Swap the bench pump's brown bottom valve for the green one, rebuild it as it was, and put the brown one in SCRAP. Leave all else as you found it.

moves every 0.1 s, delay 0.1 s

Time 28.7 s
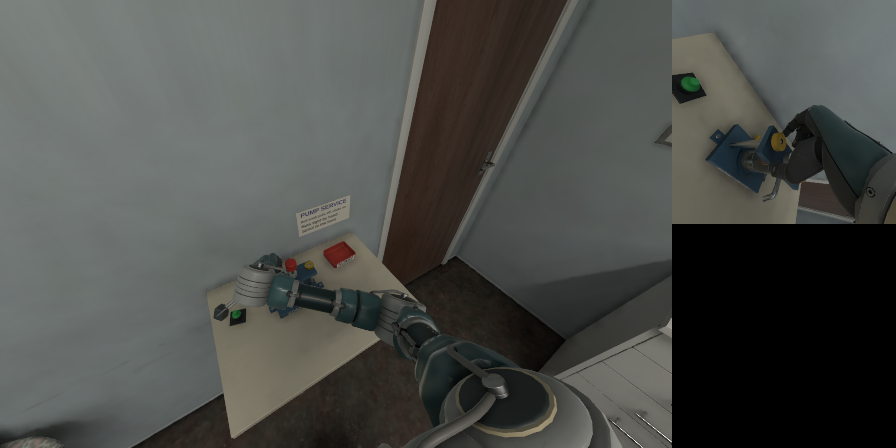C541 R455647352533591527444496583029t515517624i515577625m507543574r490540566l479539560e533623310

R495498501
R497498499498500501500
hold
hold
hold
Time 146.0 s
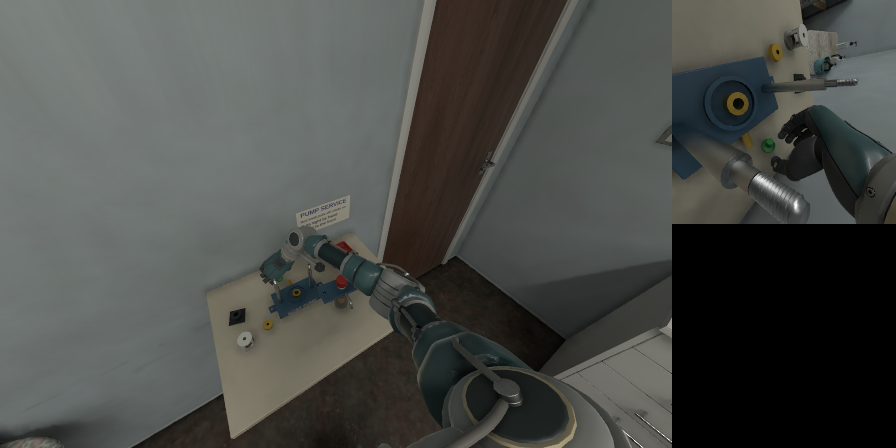C541 R448673376477585547434522428030t515524624i521569625m504570625r487570621l473572609e531614318

hold
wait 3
R499498498
hold
hold
hold
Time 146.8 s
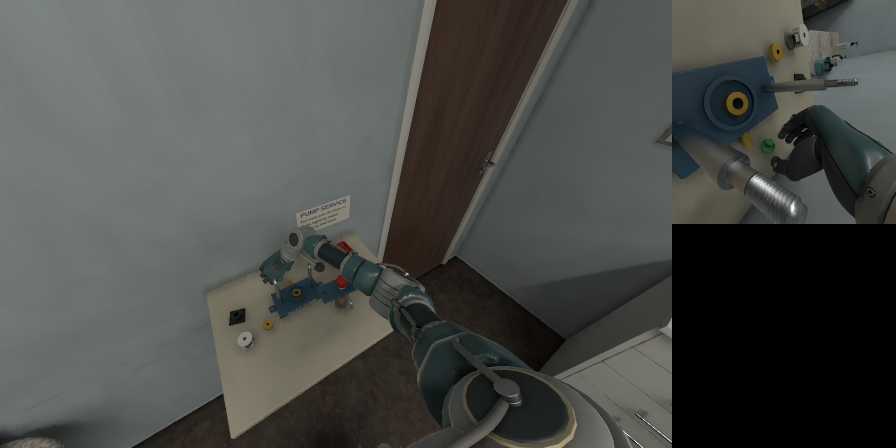C541 R448672376477585547434523428030t515524624i521569625m504570625r487570621l473572609e532613318

hold
R500500498t500501500i500498500m500498500r500498500l500498500
R500501498t500503500i500499500m500499500
R500503498t500501500m500499500r500499500
R500504498t500502500i500499500l500499500
R500505497t500506499i500496500m500498500
R500504497t500501500i500499500m500499500
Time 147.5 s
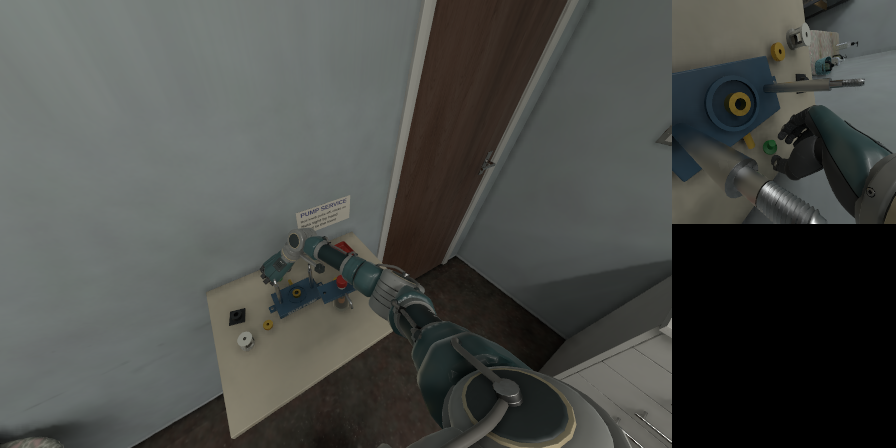C541 R448674375477585547434523428026t515526624i521567625m504568625r488568621l473570609e531614318

R500504498t500499500i500501500
R500504498
R499505498
R499504498
R499504498
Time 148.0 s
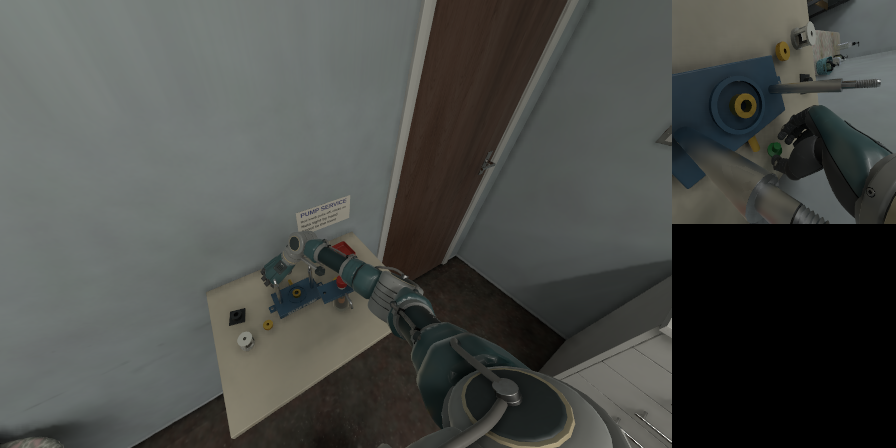C541 R448677375477585547435523428026t515527624i521567625m504567625r487568621l473570609e531615317

R500504498
R500504498
hold
R500500498
hold
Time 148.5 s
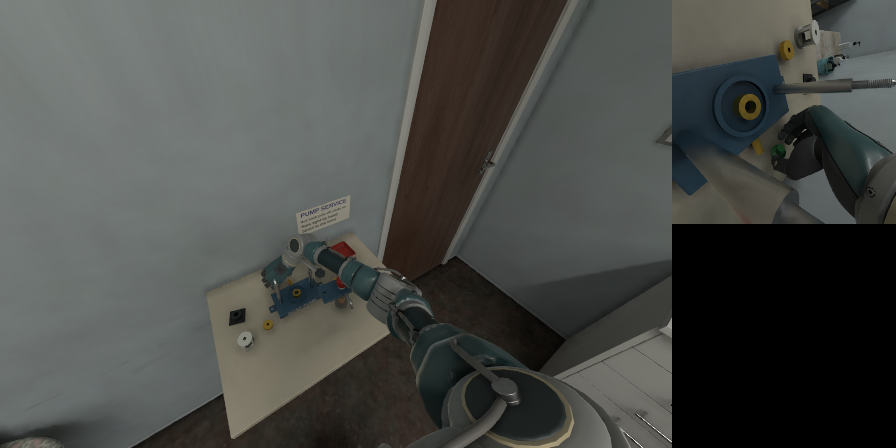C541 R448679375477585547435523428026t515526624i521568625m504567625r487568621l473570609e530615317

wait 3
R500499499t500503500i500496500m500496500r500496500l500496500
R501499500
Rt500499500i501500500m499500500r500496500
Rt500504499i500498499m500499499
Rt500501500i500499500m500499500
Rm500499500
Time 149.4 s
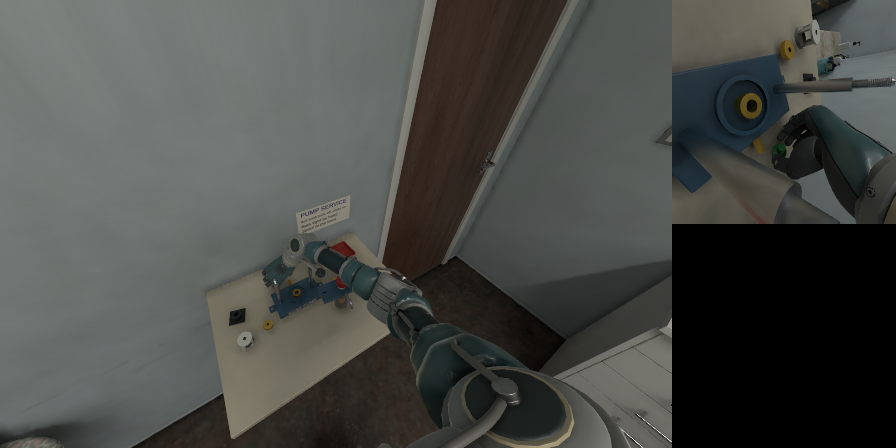C541 R449679375477585547435523428022t515528624i521565625m504565625r488564621l472566609e530615317

Rt500504500i500498500m500499500
Rt500501500i500498500m500497500r500496500l500497500
Rt500503500i500496500m500496500r500495500l500495500
Rt500502500i500496500m500496500
Ri500496500m500495500r500495500l500495500
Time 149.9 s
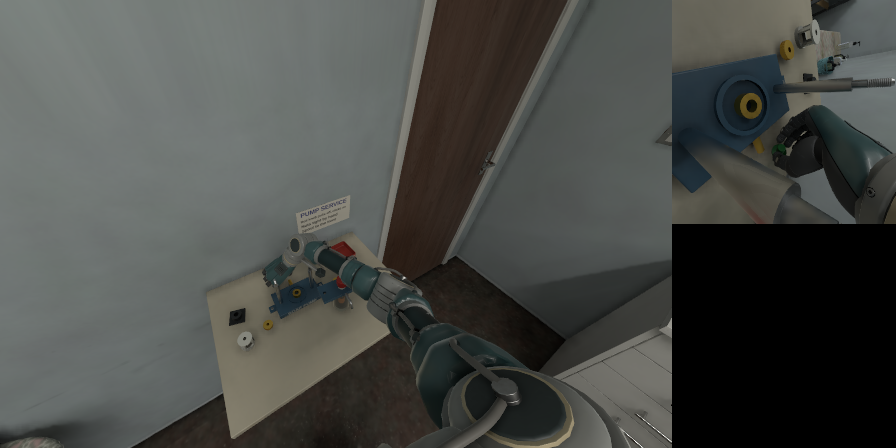C541 R449679375477585547435523428014t516532624i521561625m504561625r488560621l472563609e530615317

Rt499503500i500495500m500495500r500495500l500495500
Rr500495500
Rt500498500i500495500m500495500r500495500l500495500
Rt500501500i500499500m500499500l500495500
Rt501506498i500498499m500499499
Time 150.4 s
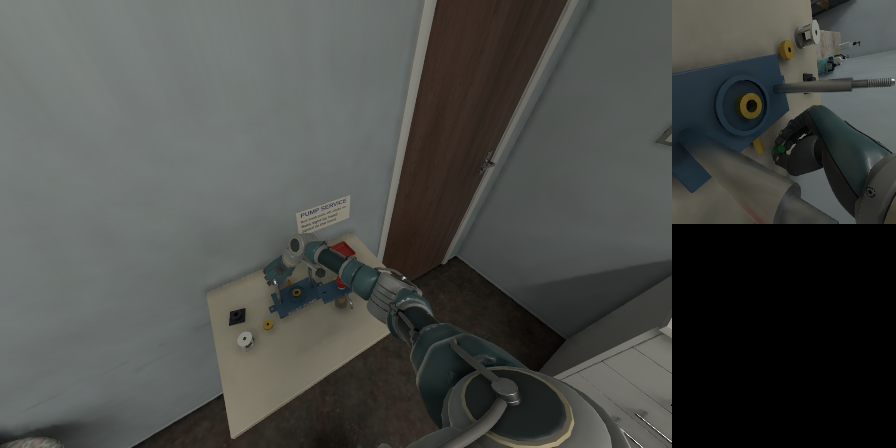C541 R449679375477585547435523428008t515532624i521556626m504555626r487553622l472556609e530615317

Rt501509498m500501499
R499497499t501509498i500496499m500498499r500498500l500498500
R499489499
R499482500t500506499i499494498
R499479501m501497499
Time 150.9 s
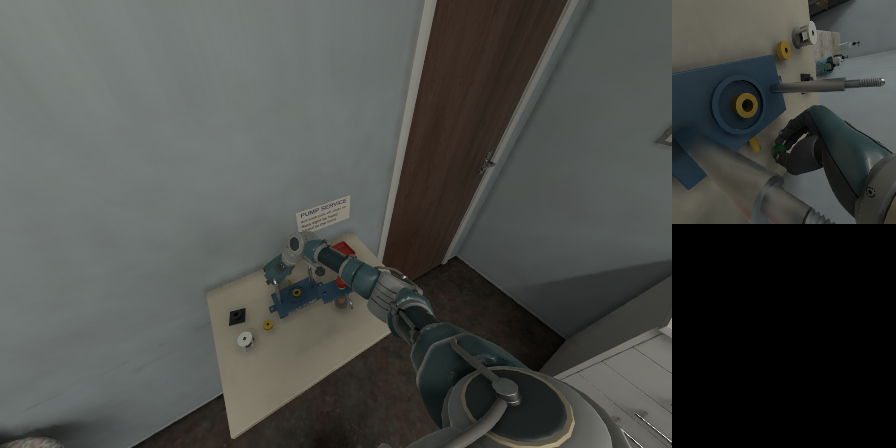C541 R449676375477585547434523428006t515535624i522556626m503556625r487550622l472552609e530615317

R499483500i499495498
hold
hold
hold
R500493498498501500500
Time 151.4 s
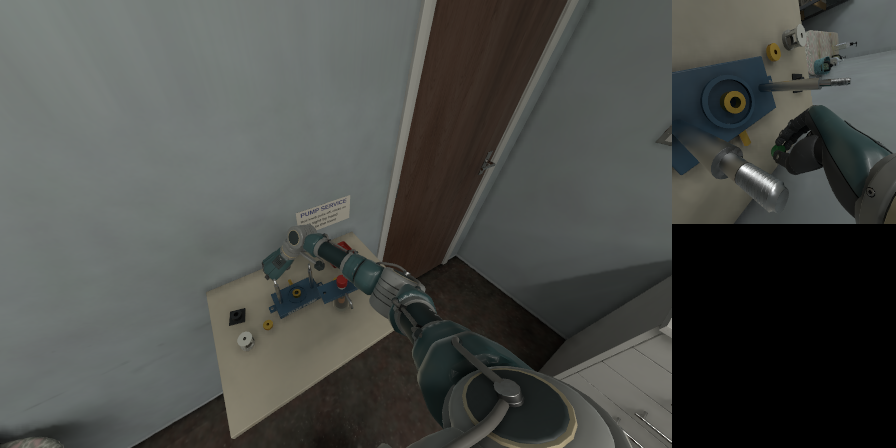C541 R448671376477585547434523428006t515534624i521556625m504556625r487550622l472552609e532613318

R501487496496503499500
R505488494492506497500
R508494491488509496500
R509498490485511495500
R510499489484511495500
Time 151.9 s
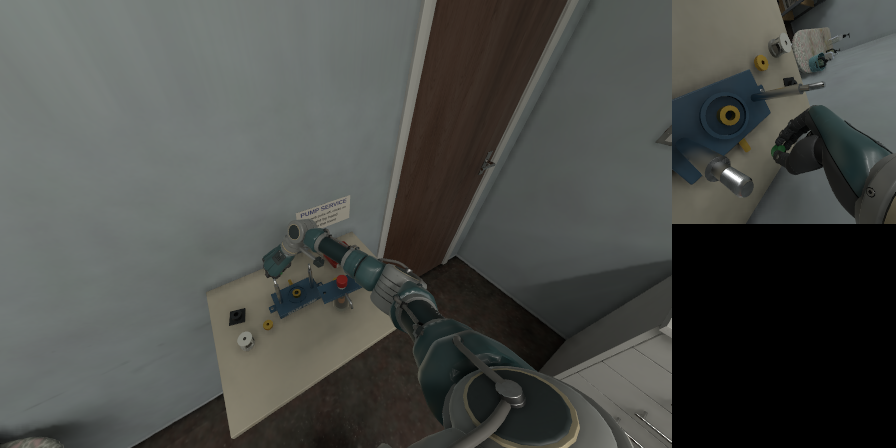C541 R451667373486592537428516433006t515534624i521556625m504556625r487550622l472552609e532612320

R510499489484511495500
R511499489484511495500
R511499490484511495500
R511498490484511494500t501507498i500497499
R510497490484511494500
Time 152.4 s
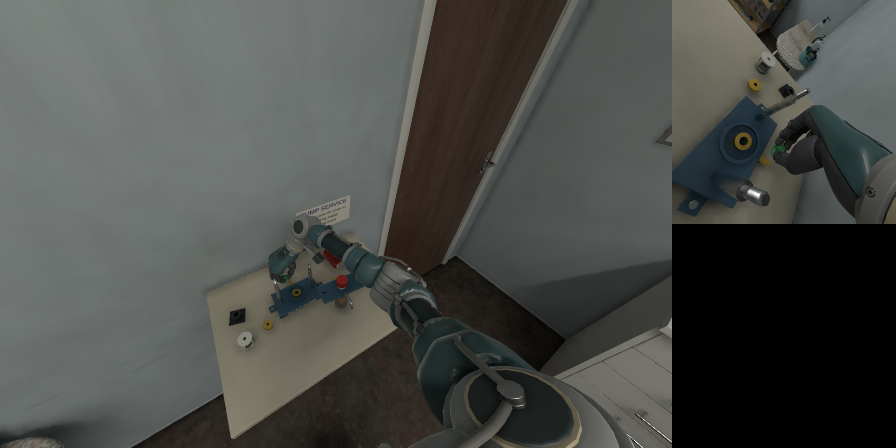C541 R458667368500599511416506446006t515534624i521556625m504556625r487550622l472552609e532611320

R510496490484511495500e500495504
R510495490484512495500
R511495490485512495500
R510498489485511495500
R509501490486510495500
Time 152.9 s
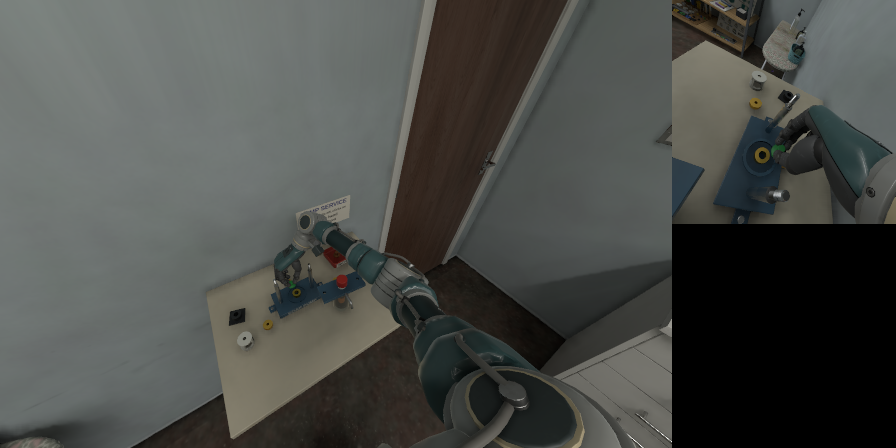C541 R463665362508598482407501464006t515535624i521556626m504556626r487550622l472552609e533609321

R505505493489507496500
R502507497494504498500
R500505498497502499500
hold
hold
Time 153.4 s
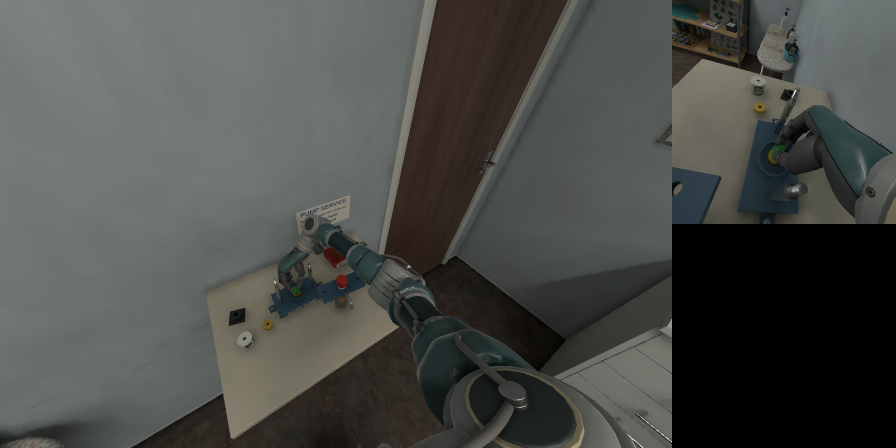C541 R465667359511594467404502473006t515535624i521556626m504556626r487550622l472552609e531609321

hold
R500499498501500500500
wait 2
R500500499
R499500500
R498500500
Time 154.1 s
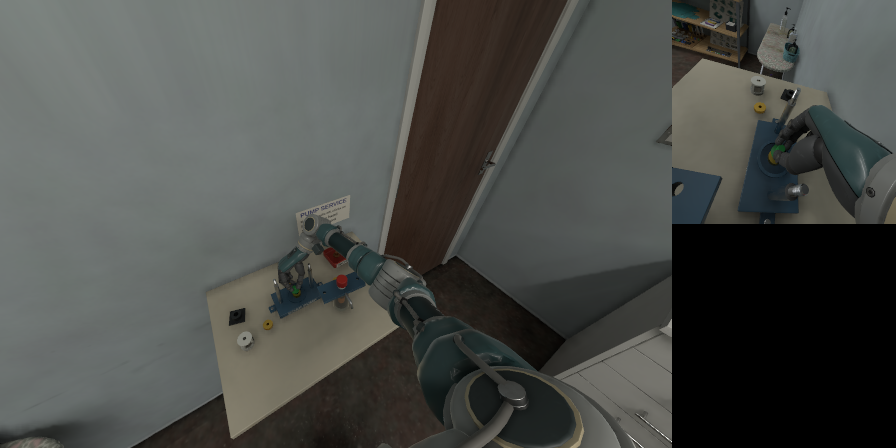C541 R466667359511594468404502473006t515535624i521556626m504556626r487550622l472552609e531610321

R499502499
R500504499
R501505498
R500499498
hold
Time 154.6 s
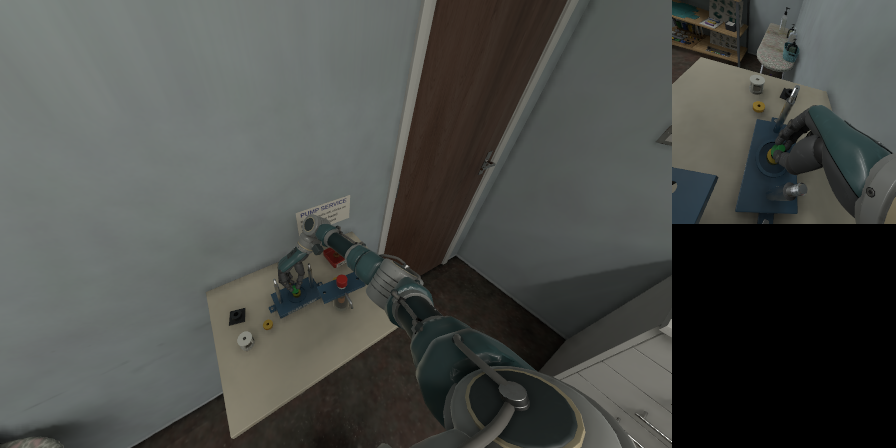C541 R465668360510594468404502473006t516535624i521556626m504556625r487550622l472552609e530609321

hold
hold
hold
hold
hold
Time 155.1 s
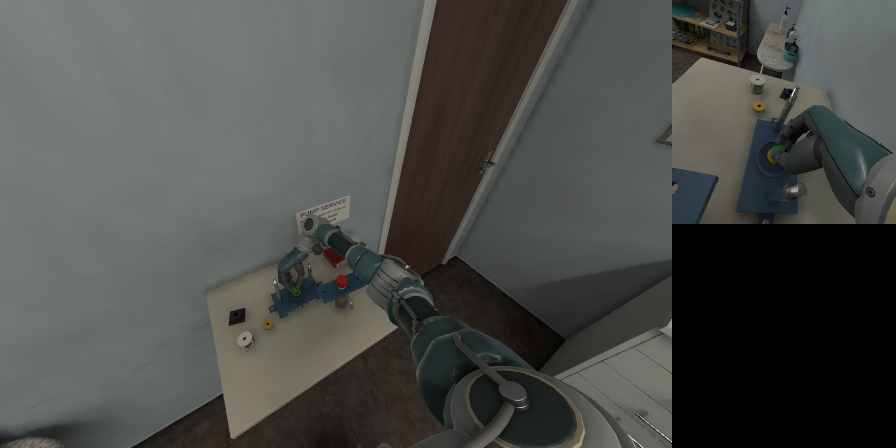C541 R465668360511594468404502473006t516535624i521556626m504556626r487550622l472552609e530609321

R502498498
R503498498
R503500498
R500503498
R499504498
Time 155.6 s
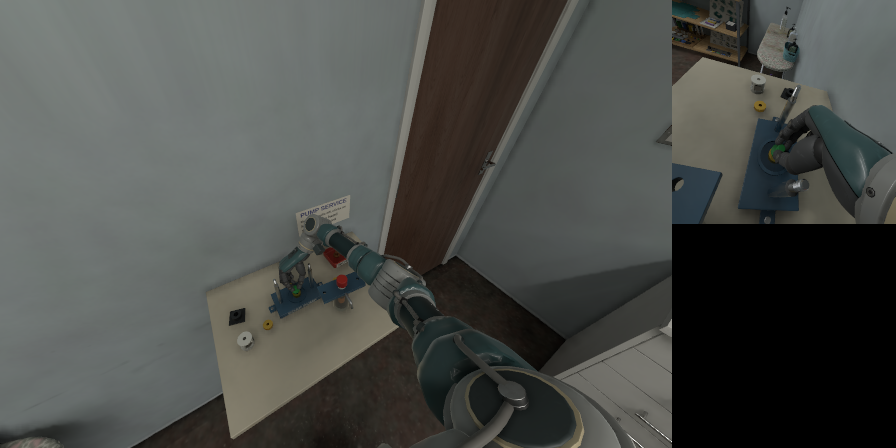C541 R466668360511594468404502473006t516535624i521556626m504556626r487550622l472552609e531610321

R499504498
R500504499
R501504498
R500502498
hold
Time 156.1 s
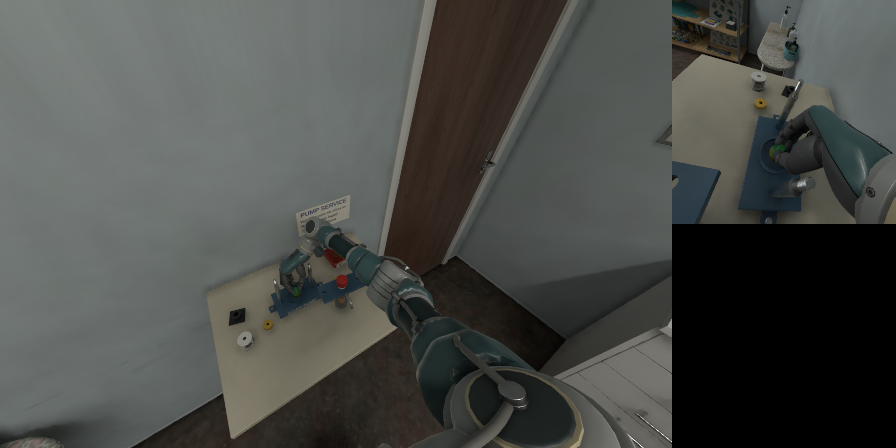C541 R466670360511594468404502473006t516535624i521556626m504556626r487550622l472552609e530610320

hold
Rt500505499i500498499m500498499
Rt500501500i500499500m500499500
Rt500499500i500501500m500501500r500501500l500501500
Rt500499500i500501500m500502500r500502500l500502500
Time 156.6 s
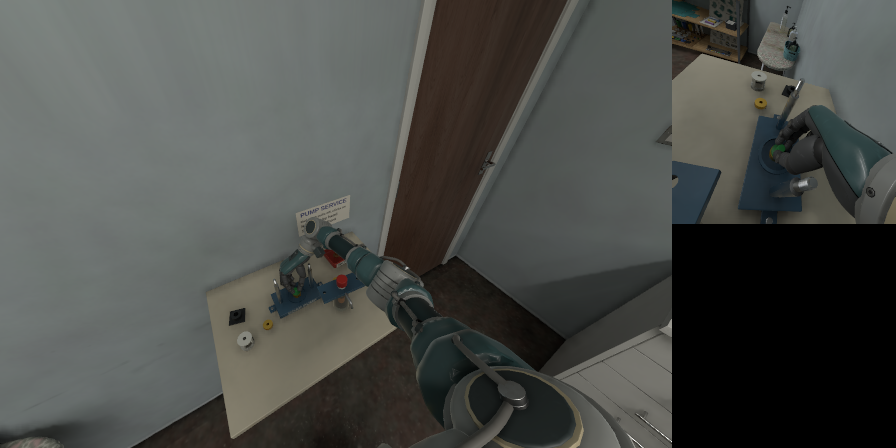C541 R466671360511594468404502473007t516534624i522556626m504556625r487550622l472552609e530610321

Rt500498500i500502500m500503500r500503500l500503500
Rt500498500i500503500m500503500r500503500l500503500
Rt500494500i500508500m500507500r500508500l499508500
Rt500495500m500507500r500512500l500513500
Rt499497500r500510500
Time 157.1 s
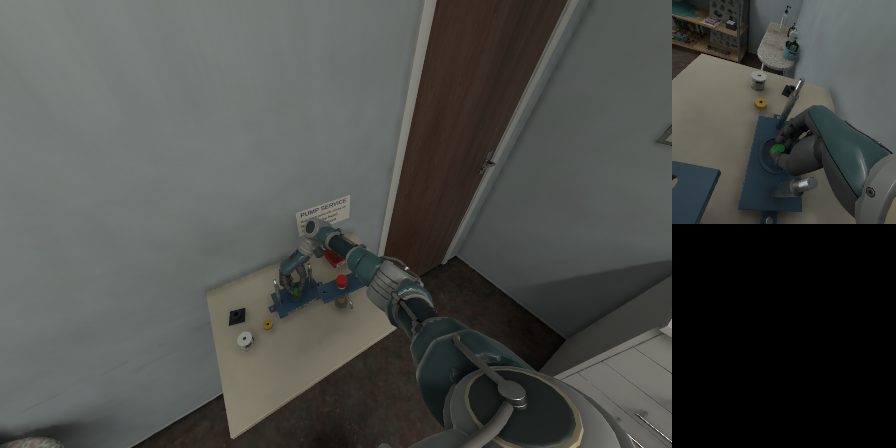C541 R466671360511594468404502473014t516531625i522560626m504560625r487554621l472556609e530610320

Rm500502500r500507500
Rl501503500
Rr500502500
hold
hold
R500492498t500498500i499502500m500503500r500503500l500503500
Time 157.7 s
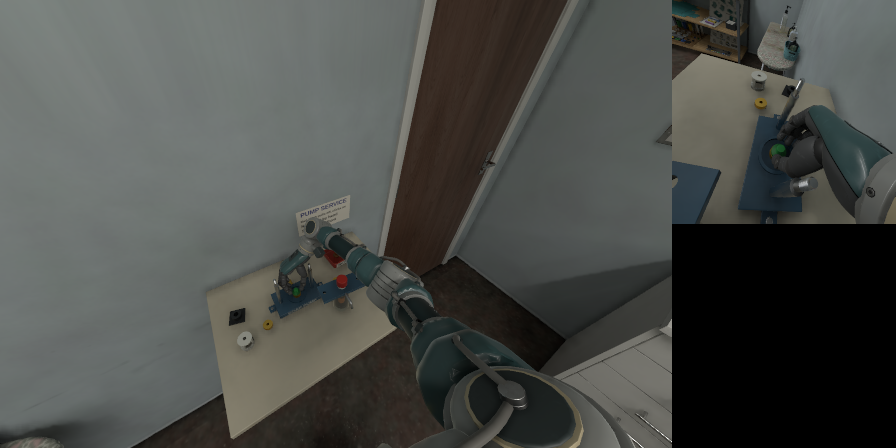C541 R466671360511594468404502473023t515528625i522566626m504565625r487566621l473568609e530610320

R498485499t500492500i499508500m500508500r500508500l500508500
R491484500502503500500t500487500i500513500m500513500r500513500l500513500
R481488501504506500500t500485500i500514500m500514500r500514500l500511500
R467490500506510500500l500507500
R456489498508513501500l500505500
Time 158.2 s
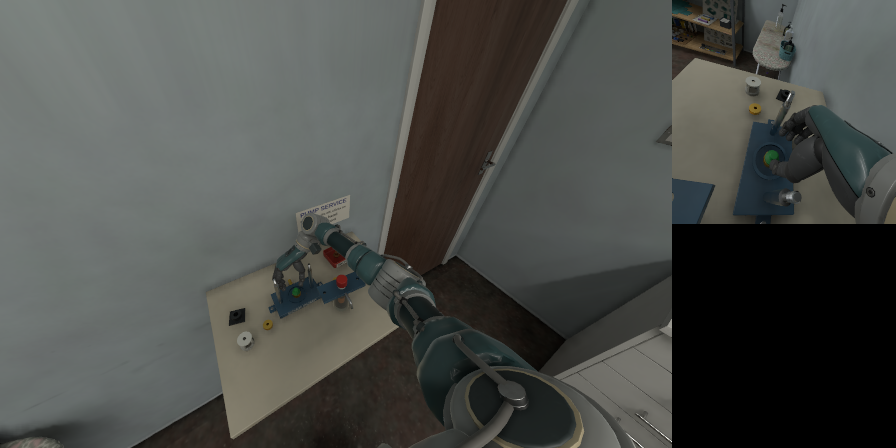C541 R462666361510595470403503477046t515517625i521577626m504577626r487578622l473580609e531610321

R453488491510515501500
R455489484510515500500
R462491475509514500500
R470495466508513500500
R479499456509514500500
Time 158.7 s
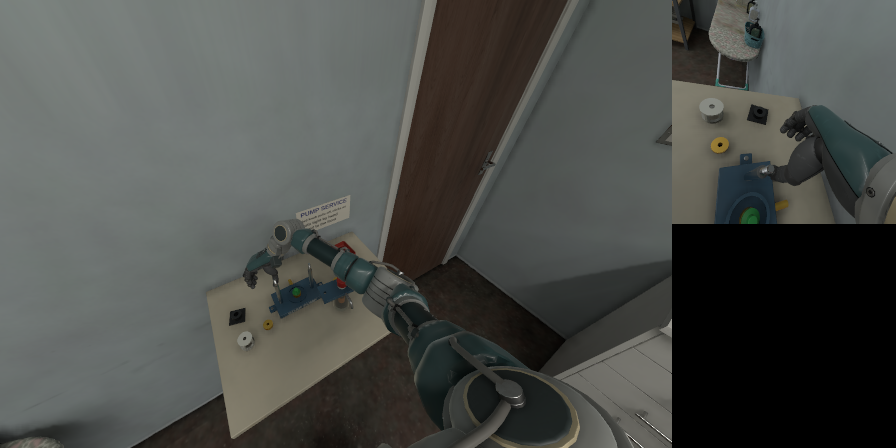C541 R440661356504599485400505502056t515511625i521582626m504582626r487583622l472585609e528613318

R486503448510515500500
R492507444510515501500
R496509445509514501500
R499510451507511500500
R500512460504508500500e504516480
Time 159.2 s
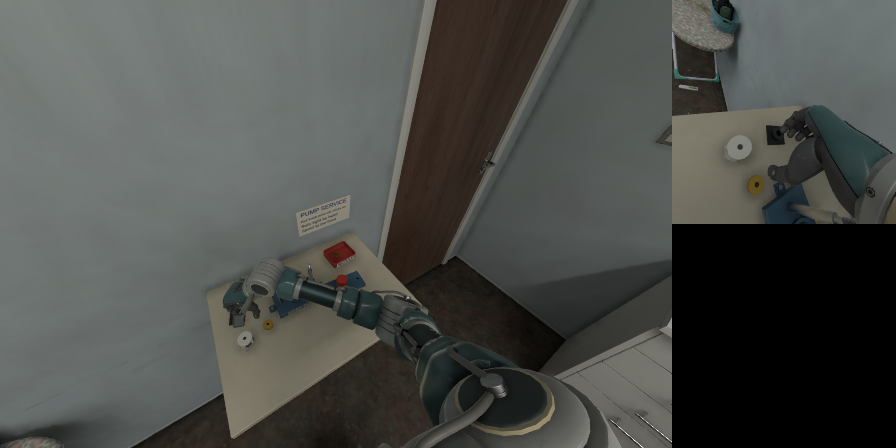C541 R433664332502600502404501528056t515511625i521582626m504582626r487583622l472585609e534625307

R500512474
R500511486
R500507494
hold
hold
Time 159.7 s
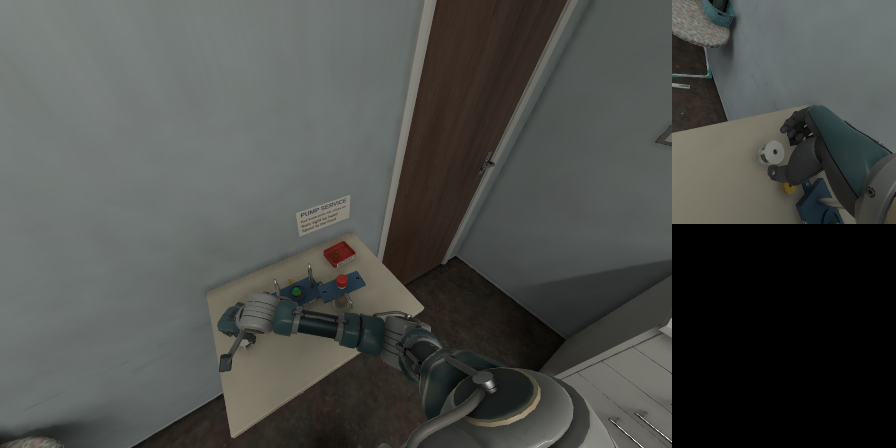C541 R433669320502600506406500535056t515511625i521582626m504582626r487583622l472585609e536630301

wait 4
R500500500
hold
hold
hold
R500501500
R500504501
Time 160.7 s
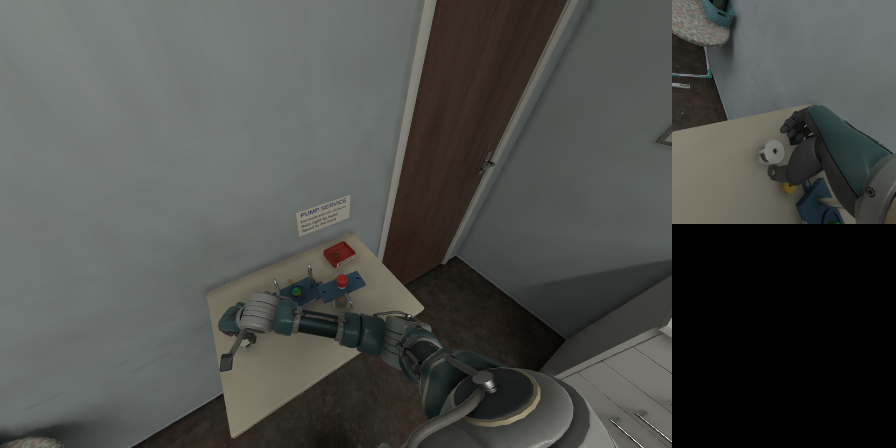C541 R433669321502600506406500535056t515511625i521582626m504582626r487583622l472585609e536630301

R500508501
R500510499
R499510498
R499509499501500500500
R500506499
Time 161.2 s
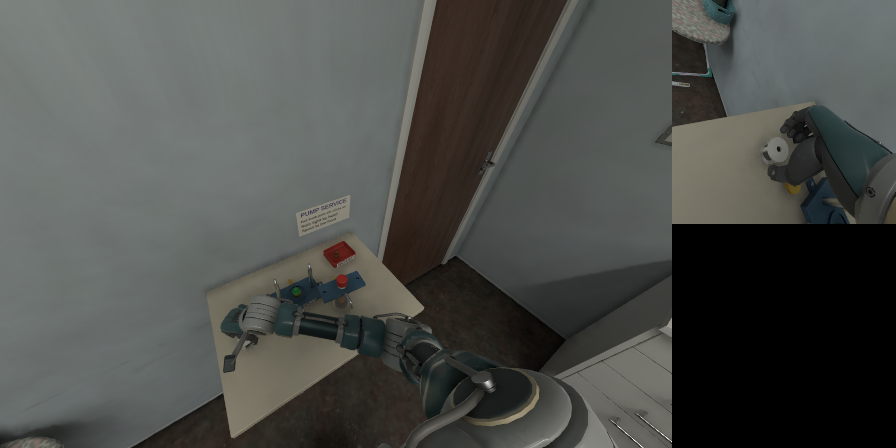C541 R433673321502600506406500535056t515511625i521582626m504582626r487583622l472585609e536631300

hold
hold
hold
Rt500506500i500495500m500495500r500495500l500495500
hold
Rt500506500i500495500m500495500r500495500
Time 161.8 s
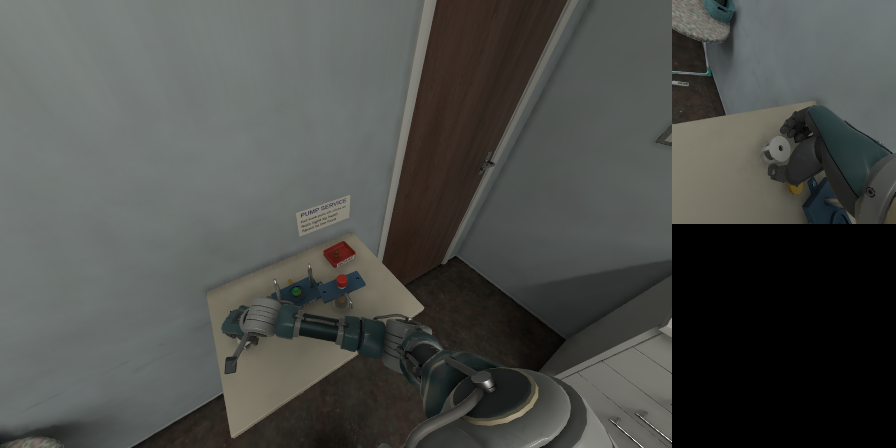C541 R433674321502600507406500535051t515513625i521580626m504580626r487580622l472582609e536631299

Rt500505500i500494500m500495500r500495500l500496500
Rt500504500i500494500m500495500r500495500l500495500
Rt500504500i500494500m500495500r500495500
Rt500504500i500494500m500494500r500495500l500495500
Rt500505500i500496500m500495500r500495500l500495500
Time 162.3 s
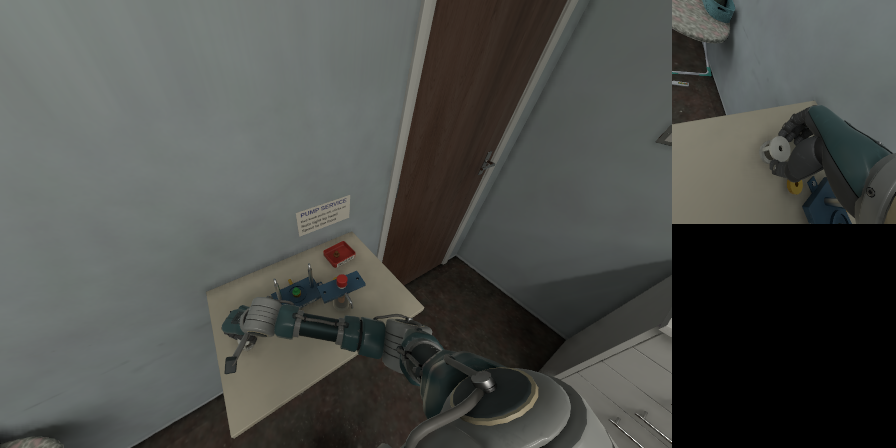C541 R433674321502600506406500535037t515520625i521572626m504572626r487573622l472575609e536631299

Rt500500499i500499500m500494500r500495500l500495500
Rt500502499i500497499m500499499r500495500l500495500
Rt501507499i500494499m500499499r500494500l500493500
Rt501509499i500495499
R500494499t501508499
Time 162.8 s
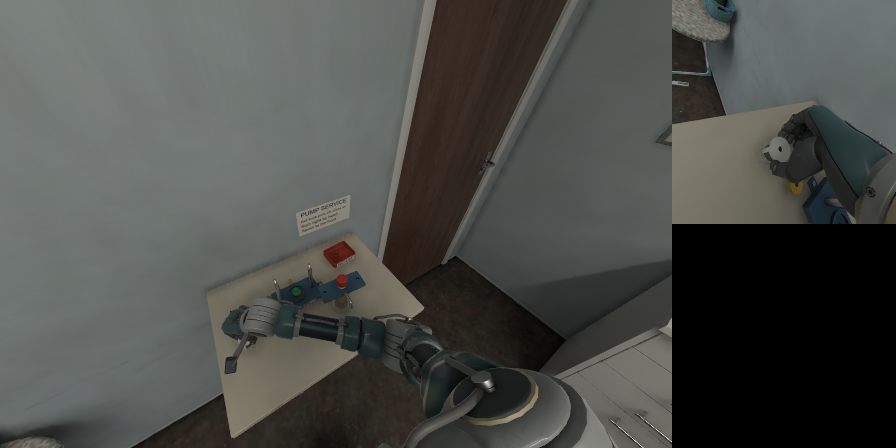C541 R433674321502600506406500535034t515520624i521570626m504569625r487565622l472567609e536631299

R502484500
R508472505
R516462512
R524457518
R529457522i500494499
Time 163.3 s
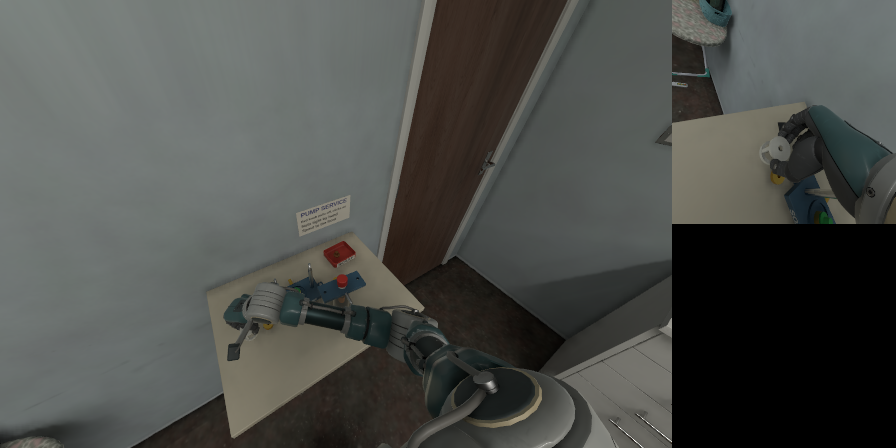C541 R438662325502600507406500535034t515521624i521570626m504569625r487563622l472564609e539628303

R532461525t500508499m500498500
R533465528
R535471531t501508499i499494499
R536478534
R534489536t501506499
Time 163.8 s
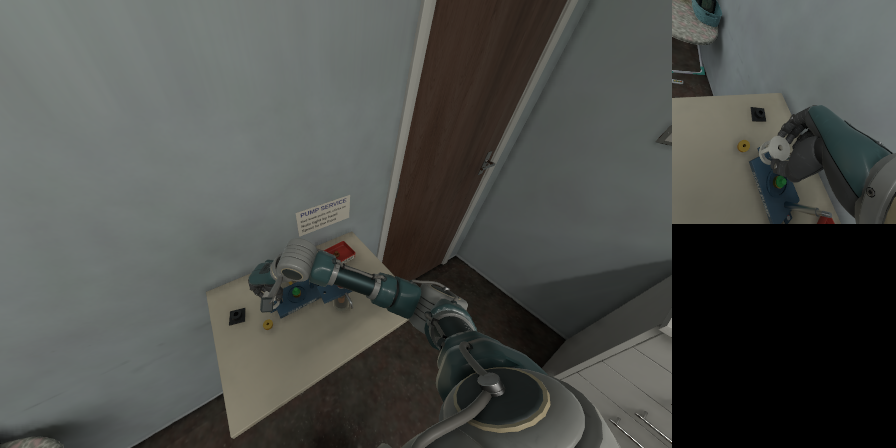C541 R456644340502600506406500535033t514522624i521570626m504569625r487563622l472564609e553618311

R529501535501500500500t501505499
R521514531
R512526527t501507499
R503535521t501507499i500495499
R496541513t501508499
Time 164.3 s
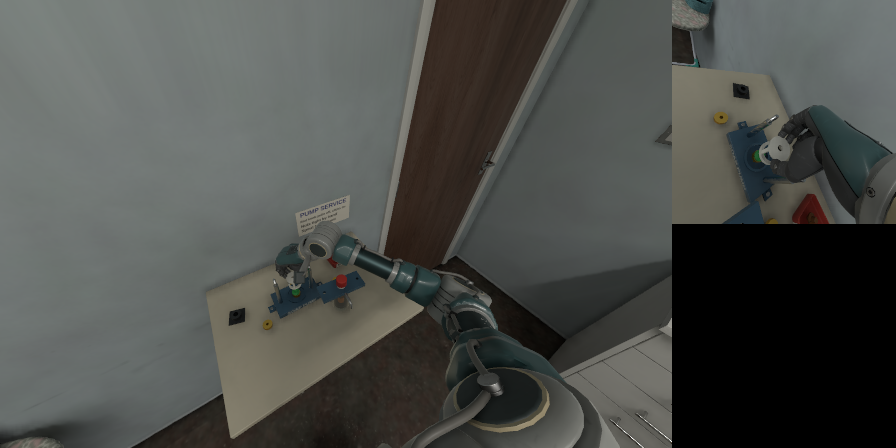C541 R467650357502600506406500535033t515521624i521569626m504568625r487563622l472564609e562612312

R494538506i500494498m500499499
R496529502
R499517500t501507499
R499507498t501506499i500495499
R499501498
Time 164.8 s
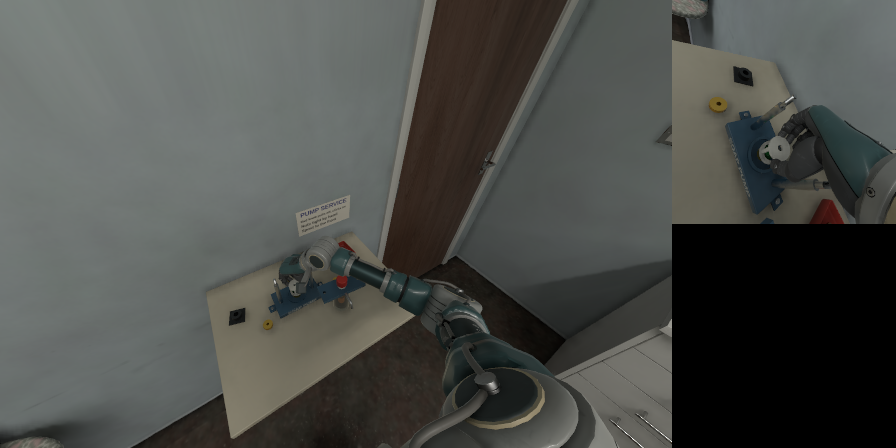C541 R466665360502600506406500534033t515521624i521569625m504568625r487563622l472564609e559617310

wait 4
R500499498
hold
R500499498
hold
hold
hold
R500499500497500501500
R500500502495500502500
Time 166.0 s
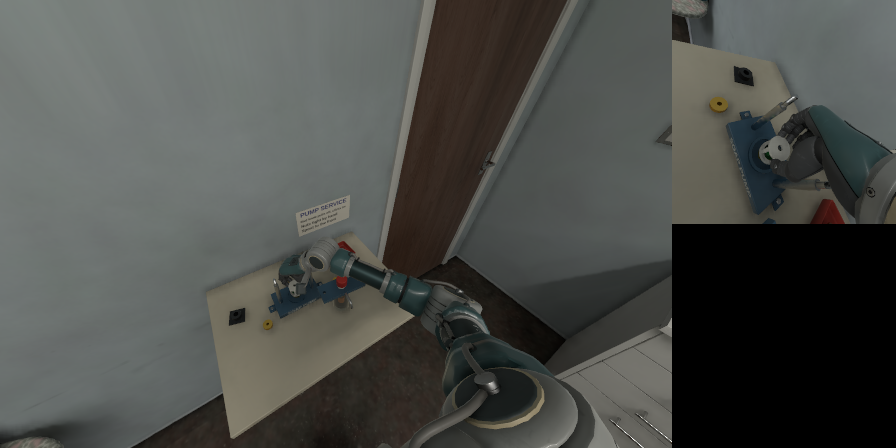C541 R466665360502600506406500535033t515521624i521570625m504568625r487563622l472564609e559617309

R500501502496500501500
R499503500
R499504498
R500505498
R500505498
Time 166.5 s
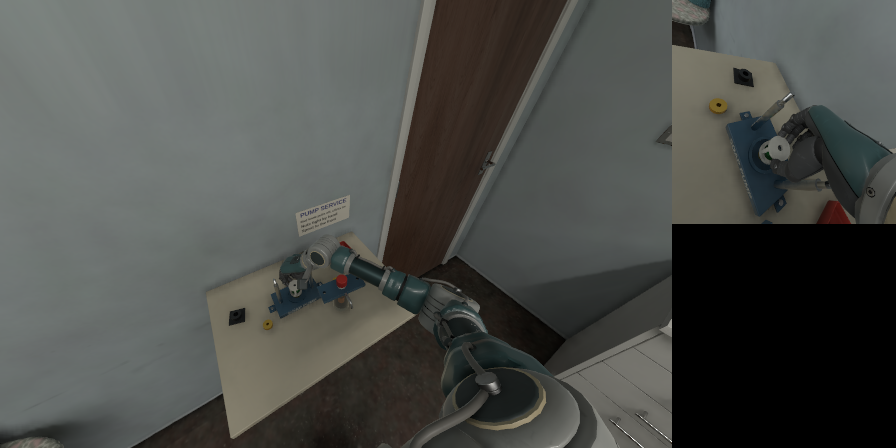C541 R465666360501600501406500535033t515521624i522570625m504568625r487563622l472564609e558617310

R500505499
R499504499
R499504499
R500504498
R500505498
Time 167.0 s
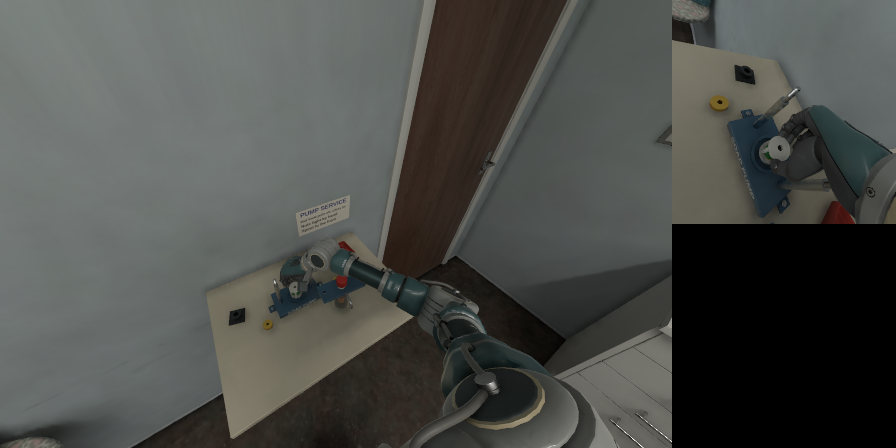C541 R465669360501600501406500534033t515521624i522570625m504568625r487563622l472564609e557618310

hold
hold
R500499499
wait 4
Rt502507499i499495499
Rt501503500i499497500
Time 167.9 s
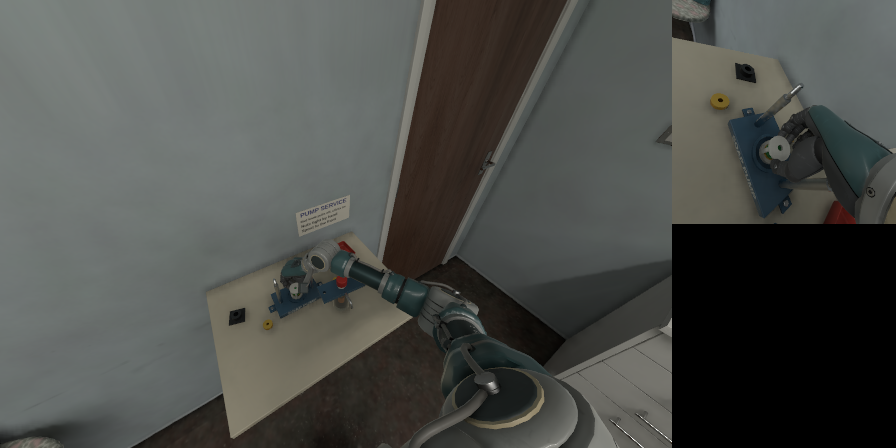C541 R466670360501600501406500534033t515521624i522570625m504568625r487563622l472564609e557618309

R499499498t499500500i501500500m500499500
Rt499499500i501501500m500501500r500501500l500501500
Rt500499500i500502500m500502500r500502500l500502500
Rt500498500i500503500m500503500r500503500l500503500
Rt500497500i500503500m500504500r500504500l500504500
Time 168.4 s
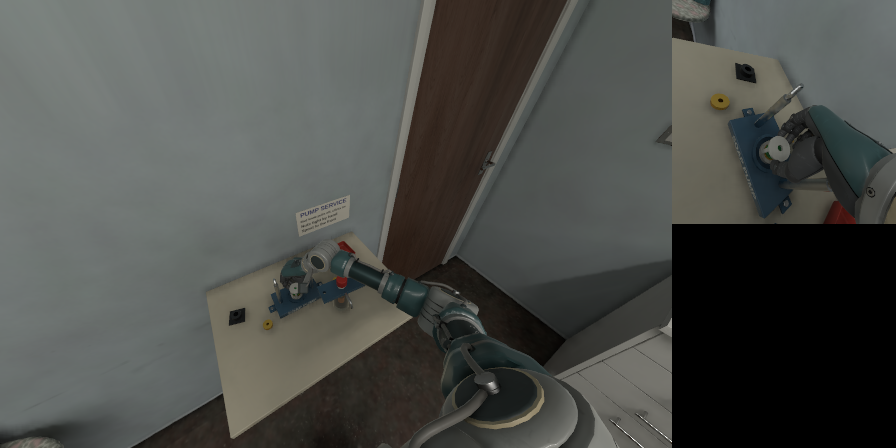C541 R466670360501600501406500534035t514519625i522571626m504569625r487564622l472565609e557618309

Rt500495500i500507500m500508501r500511500l500511500
Rr500513500l500513500
Rt501498500m500505500l500511500
Rm500502500
hold
